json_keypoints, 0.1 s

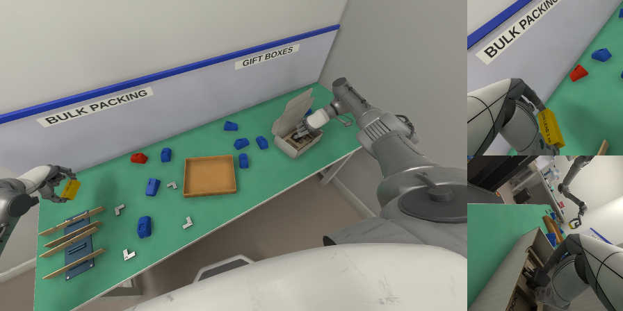R 600 -498 45, 31 34 -89, -35 91 23, 14, tips 15 30 134, 17 73 135, 7 48 68, -11 47 60. L 563 423 126, 8 -2 -100, -97 24 -9, 40, tips 12 -11 134, 17 -86 135, 7 -48 68, -11 -47 60. Base. Head -18 54. Camera 125 -23 700, 56 -18 -81, -30 -95 0
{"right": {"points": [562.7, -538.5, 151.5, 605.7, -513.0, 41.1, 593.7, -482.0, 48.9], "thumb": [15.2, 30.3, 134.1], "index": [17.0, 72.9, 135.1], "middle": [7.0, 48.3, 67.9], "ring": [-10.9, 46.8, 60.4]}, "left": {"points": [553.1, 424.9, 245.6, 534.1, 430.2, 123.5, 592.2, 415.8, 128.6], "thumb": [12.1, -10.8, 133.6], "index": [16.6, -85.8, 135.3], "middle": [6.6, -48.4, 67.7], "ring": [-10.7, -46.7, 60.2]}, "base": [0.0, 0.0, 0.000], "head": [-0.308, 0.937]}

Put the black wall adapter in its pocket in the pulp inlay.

{"right": {"points": [563.1, -540.1, 151.5, 603.6, -508.2, 42.7, 596.6, -490.0, 47.3], "thumb": [16.3, 47.2, 129.7], "index": [19.1, 56.3, 130.2], "middle": [7.0, 48.1, 68.1], "ring": [-10.9, 46.1, 60.7]}, "left": {"points": [553.1, 425.1, 245.6, 541.4, 428.5, 124.1, 584.8, 417.7, 128.0], "thumb": [11.1, -21.8, 132.7], "index": [17.2, -75.6, 134.4], "middle": [6.6, -47.7, 68.2], "ring": [-11.1, -46.1, 60.3]}}
